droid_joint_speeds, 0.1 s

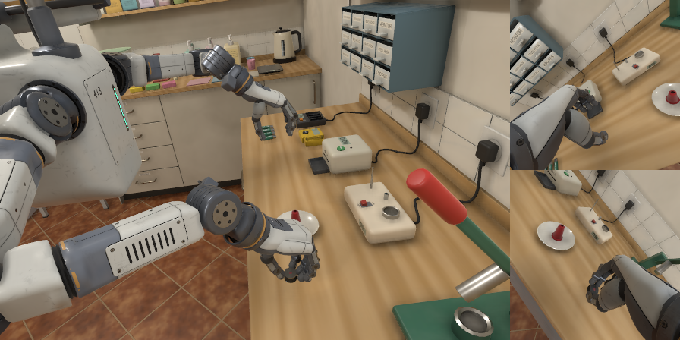R joints 20 75 -36 117 -121 46 -162, 420 -254 60, 3 0 -100, 92 38 3, 14, tips 15 32 124, 21 59 124, 4 63 125, -12 57 122, -27 59 109. L joints 79 43 -77 124 46 -91 77, 448 92 173, 6 0 -100, -100 -1 -6, 55, tips 15 -12 124, 21 -82 125, 4 -82 125, -13 -83 122, -27 -84 109. Torso joints 639. Camera 389 -642 493, -1 87 -50, 99 -6 -12

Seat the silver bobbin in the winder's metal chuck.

[0.76, -0.75, 0.00, -0.28, -0.14, 0.93, 0.11, 1.00, 0.000, 0.000, 0.000, 0.000, 0.000, 0.000, 0.000, 0.000, 0.000, 0.000, 0.000, 0.000, 0.000, 0.000, 0.000, 0.00, 0.00, 0.00, -0.01, 0.00, 0.01, -0.01, 0.42, 0.000, 0.000, 0.000, 0.000, 0.000, 0.000, 0.000, 0.000, 0.000, 0.000, 0.000, 0.000, 0.000, 0.000, 0.000, 0.000]
